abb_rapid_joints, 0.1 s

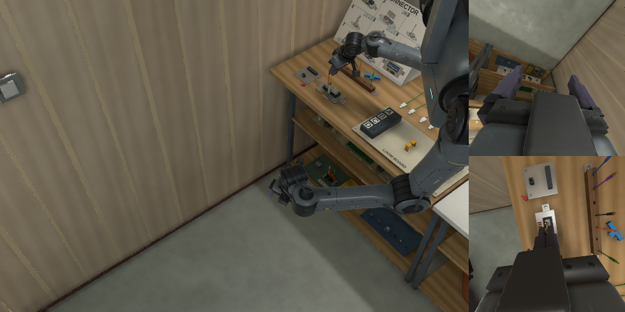R joints -22 7 40 102 -27 -61 41, 289 -565 122, 28 -31 -91, -74 -67 0, 5. L joints 6 -8 7 85 -69 -81 128, 446 103 136, 10 -28 -95, 90 -39 21, 94. Torso joints 618. Base. Camera 424 1053 1496, 12 -63 -76, -99 -12 -6
T_ROB_R: MoveAbsJ [-21.9,6.7,40.2,101.5,-26.5,-61.1,41.4], vmax, fine, tool0;
T_ROB_R: g_MoveTo 4.9;
T_ROB_L: MoveAbsJ [6.3,-8.1,7.3,85.5,-69.5,-81.2,127.7], vmax, fine, tool0;
T_ROB_L: g_MoveTo 94.0;
Set_torso [618.2];
Set_base [0.0,0.0,0.0];

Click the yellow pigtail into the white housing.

T_ROB_R: MoveAbsJ [-21.8,6.9,40.2,101.2,-26.4,-60.9,41.4], vmax, fine, tool0;
T_ROB_R: g_MoveTo 0.0;
Set_base [-0.1,0.0,0.0];
